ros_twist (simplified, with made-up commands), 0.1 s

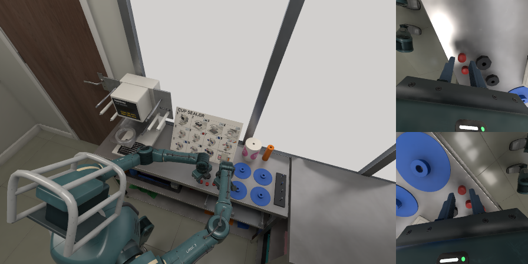R 601 -98 22, 0 0 -100, -100 1 0, 32. L 543 9 23, 0 0 -100, 100 -1 0, 32. Base. Camera 152 -351 1077, 45 46 -76, 74 -67 3

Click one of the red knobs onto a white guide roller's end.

right_twist: {linear: {x: 0.000, y: 0.000, z: -0.075}, angular: {x: 0.00, y: 0.00, z: 0.00}}
right_gripper: {position: 0.032}
left_twist: {linear: {x: 0.000, y: 0.004, z: -0.072}, angular: {x: 0.00, y: 0.00, z: 0.00}}
left_gripper: {position: 0.032}
cmd_vel: {linear: {x: 0.000, y: 0.000}, angular: {z: 0.00}}
